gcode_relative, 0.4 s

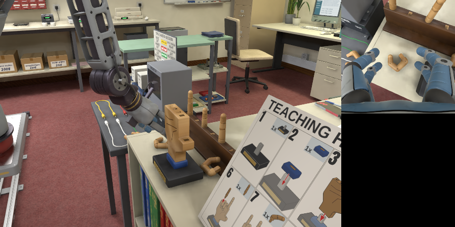R 787 -58 63, 60 24 -77, 41 -91 4, 80, tips 18 -48 147, 18 48 147, -18 48 147, -18 -48 147. Camera 529 -791 460, 34 85 -41, 93 -37 -1

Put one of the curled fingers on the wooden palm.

G91 G1 X7.4 Y2.8 Z-23.3 A0.2 B0.5 C0.0 S68.5
M100 (thumb) 0.0 4.3 0.0
M100 (index) 0.0 -4.8 0.0
M100 (middle) 0.0 -4.3 0.0
M100 (ring) 0.0 4.3 -0.1
